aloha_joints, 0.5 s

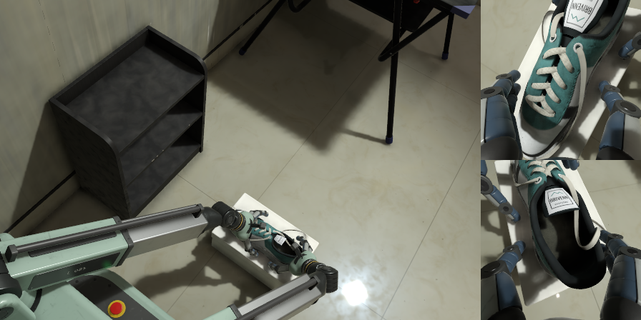R joints 20 60 264 48 -63 -31, 679 -232 158, 31 59 -74, 94 -29 17, 112, tips 0 -65 145, 12 64 147, -12 64 146. L joints -21 60 228 24 -29 24, 679 -121 159, 43 -37 -82, -87 -42 -27, 123, tips 0 69 146, 12 -69 146, -12 -73 147. Torso joints 176. Camera 49 -318 1571, 49 25 -84, 58 -81 10
[-0.365, 1.045, 0.228, 0.418, -0.503, 0.423, 0.98, 0.000, 0.069, 0.146, 0.012, -0.069, 0.146, -0.012, -0.073, 0.147, 0.357, 1.041, 0.264, 0.835, -1.103, -0.544, 0.89, 0.000, -0.065, 0.145, 0.012, 0.064, 0.147, -0.012, 0.064, 0.146, 0.176]

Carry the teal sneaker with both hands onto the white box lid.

[-0.360, 1.064, 0.211, 0.407, -0.522, 0.432, 0.95, 0.000, 0.070, 0.145, 0.012, -0.068, 0.147, -0.012, -0.067, 0.147, 0.376, 1.064, 0.254, 0.823, -1.131, -0.536, 0.89, 0.000, -0.065, 0.145, 0.012, 0.064, 0.147, -0.012, 0.064, 0.146, 0.176]
